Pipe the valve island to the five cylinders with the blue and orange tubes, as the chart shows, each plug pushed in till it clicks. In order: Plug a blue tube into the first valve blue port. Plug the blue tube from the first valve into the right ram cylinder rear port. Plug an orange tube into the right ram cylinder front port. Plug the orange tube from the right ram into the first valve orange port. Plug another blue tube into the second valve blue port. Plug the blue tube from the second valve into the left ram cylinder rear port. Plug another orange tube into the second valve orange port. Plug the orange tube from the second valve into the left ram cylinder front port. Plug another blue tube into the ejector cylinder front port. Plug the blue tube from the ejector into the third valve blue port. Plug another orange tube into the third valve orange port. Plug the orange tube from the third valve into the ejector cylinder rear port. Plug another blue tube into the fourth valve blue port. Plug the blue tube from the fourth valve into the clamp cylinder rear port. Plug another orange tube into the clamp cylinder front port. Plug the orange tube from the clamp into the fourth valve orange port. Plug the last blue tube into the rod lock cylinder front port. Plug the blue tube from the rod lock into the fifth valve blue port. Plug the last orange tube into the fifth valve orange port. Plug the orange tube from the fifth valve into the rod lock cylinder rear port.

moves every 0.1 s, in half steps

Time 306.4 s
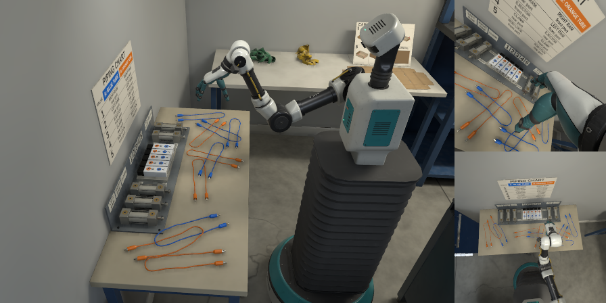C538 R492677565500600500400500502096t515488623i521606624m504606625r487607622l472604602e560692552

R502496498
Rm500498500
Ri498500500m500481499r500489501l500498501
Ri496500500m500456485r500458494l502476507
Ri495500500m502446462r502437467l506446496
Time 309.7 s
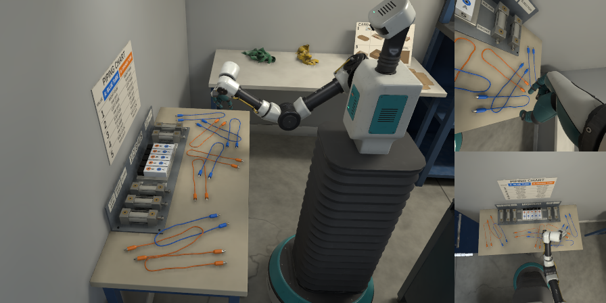C538 R506708597539590517425521563026t515516625i515571626m506543574r490540567l478539560e571696561

R565588577538536476500t500509500i500497500
R562572568536530478500t500502499i500494499r500500499
R555556558532524482500t501516496i502481494m500500498r500500498l501500498
R541538540525516489500t500505499i500495499m500501500r500500499l501500500
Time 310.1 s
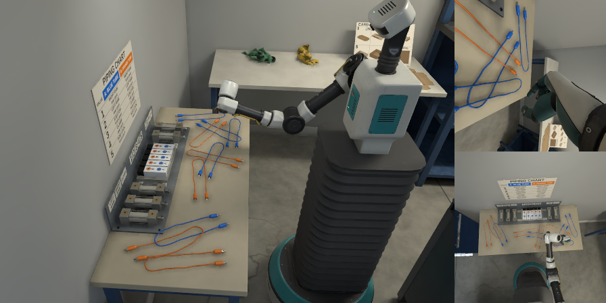C538 R518721611556579527441514580007t516528623i517558622m506543573r490540565l479539559e578704566

R529524525515510492500t501516496i501489496m500500498r500501498l500500498
R513508509508504497500t499495502i498511503m500500502r500500501l500500501
hold
hold
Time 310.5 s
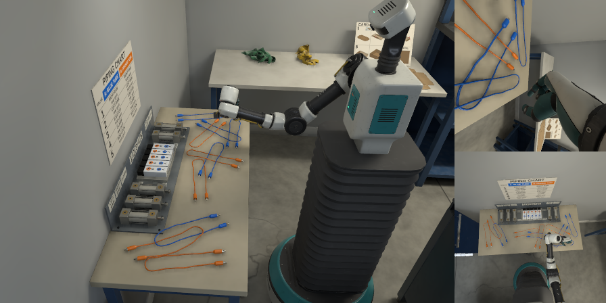C538 R520724613558576530444511582014t515526624i515566625m506543575r490540566l479539559e581706567

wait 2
Ri500501500
R504494498
R504492496
hold
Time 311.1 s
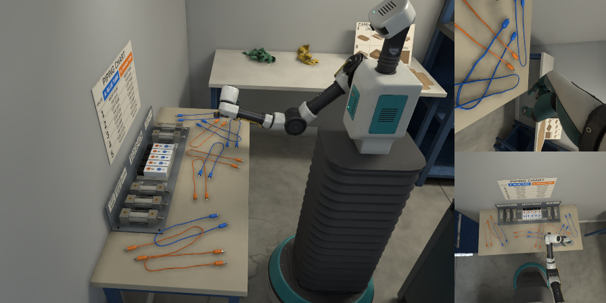C538 R520723613558576530444511582017t515525624i515568625m506544575r490540566l479539560e581706567

hold
hold
B500501501
B501506504
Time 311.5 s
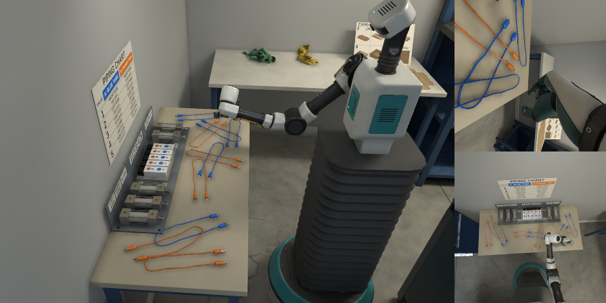C538 R520723613558576530444511582017t515525624i515568625m506544575r490540566l479539560e580706567

B504515510
B506525517
R499494488 B508534523
B509542528
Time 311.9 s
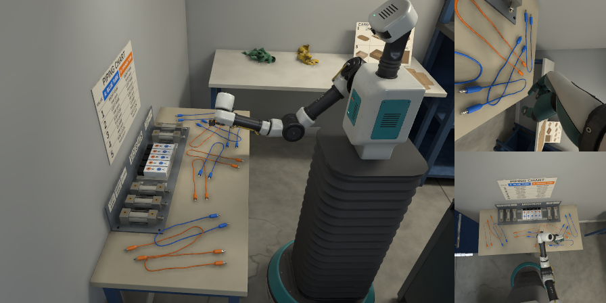C538 R512723594556576533439511579017t515525624i515568625m506544575r490540566l479539560e576706554

B510550533
B511556538
B513561541
B513565544
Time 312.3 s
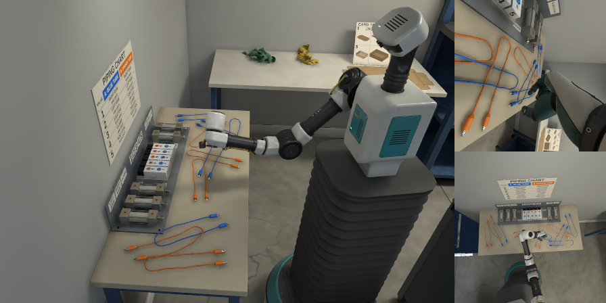C538 R500723555552576539431511571017t515525624i515568625m506544575r490540566l479539560e568706525

B514568546
B514568546
B514568546
B513567545
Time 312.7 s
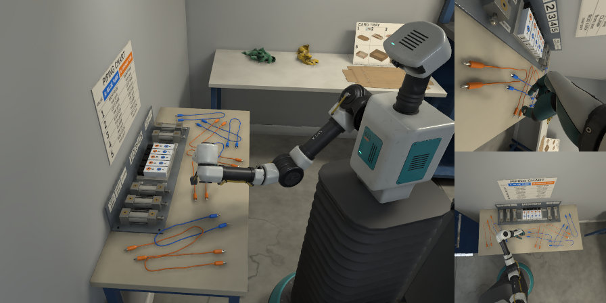C538 R490723507546576546422511561017t515525624i515568625m506544575r490540566l479539560e562706486

R504496502500500500500 B512564543
B512559540
B511554537
B510547532
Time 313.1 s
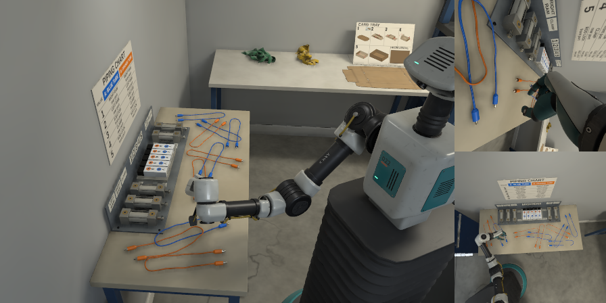C538 R488723465541576551415511552017t515525624i515568625m506544575r490540566l479539560e562706452

B508539527
B507531521
B505522514
B503512508
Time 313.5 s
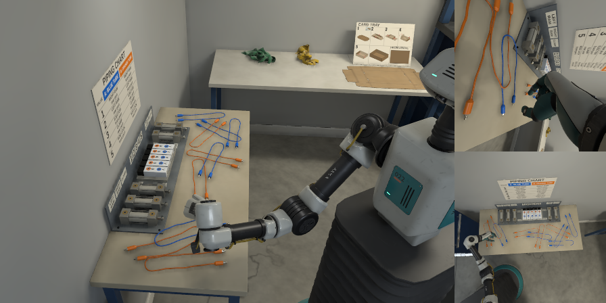C538 R489723444538576553412511547017t515525624i515568625m506544575r490540566l479539560e563706433

hold
hold
hold
hold
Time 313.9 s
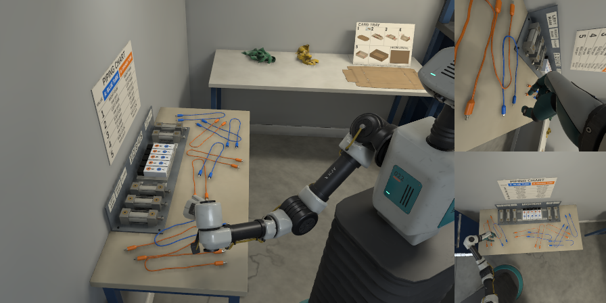C538 R489723445538576553412511547017t515525624i515568625m506544575r490540566l479539560e564706432

hold
hold
hold
hold
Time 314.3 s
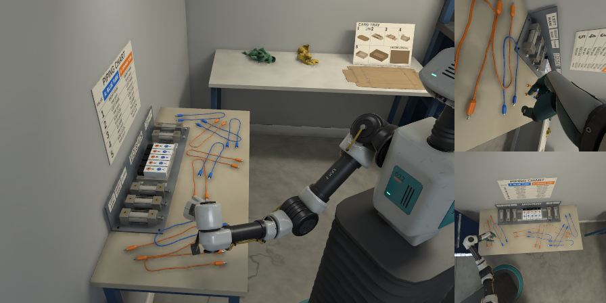C538 R489723444538576553412511547017t515525624i515568625m506544575r490540566l479539560e564706432

hold
R501502508506506499500
R498512520514516498500
R491532549524528497500
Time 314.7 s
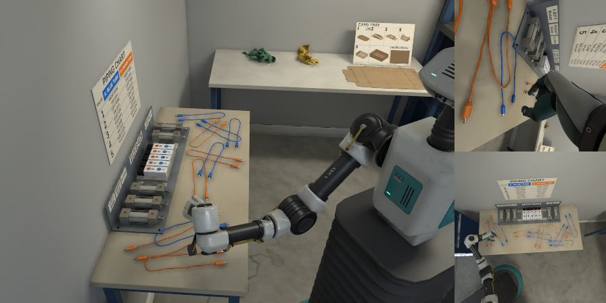C538 R488725447542572555416509553017t515525624i515568625m506544575r490540566l479539560e562705432

R488554578530534497500
R495566585528532495500
R506566574522524496500
R513548545512512499500
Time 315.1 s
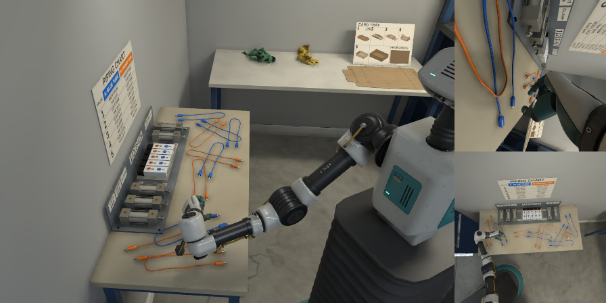C538 R488738463556561557428501570017t515525624i515568625m506544575r490540566l479539560e556701437

R517532522
R513514507
R506502501500500500500
hold
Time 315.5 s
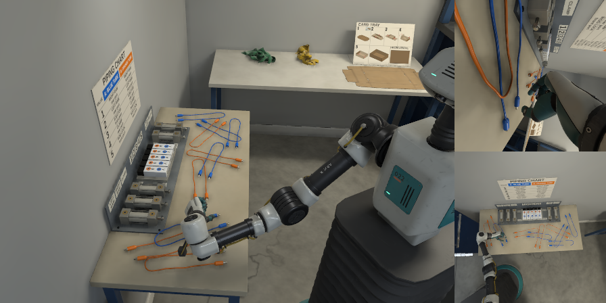C538 R490741464556560557429500570017t515525624i515568625m506544575r490540566l479539560e557703439

hold
hold
R504498502
R508500503
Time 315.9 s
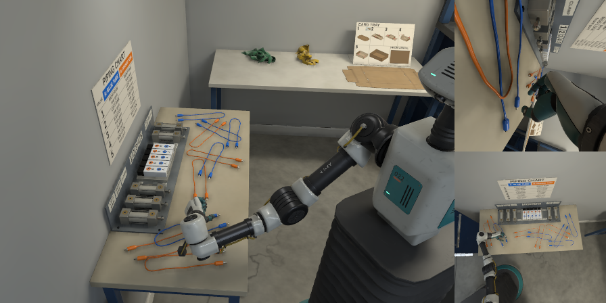C538 R490741465556560557429500570017t515525624i515568625m506544575r490540566l479539560e557702439

R511504505
R511504505
R509504505
R509502505
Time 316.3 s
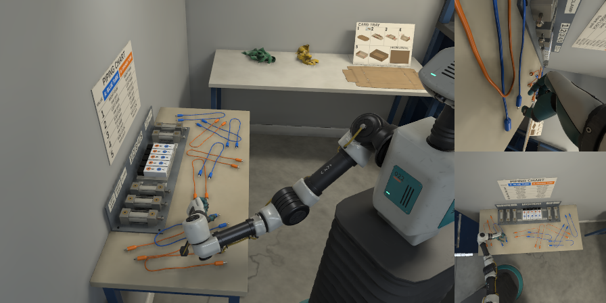C538 R491743466556560557429500570017t515525624i515568625m506544575r490540566l479539560e558704440

R509504507
R511506505
R509506505
R508506503
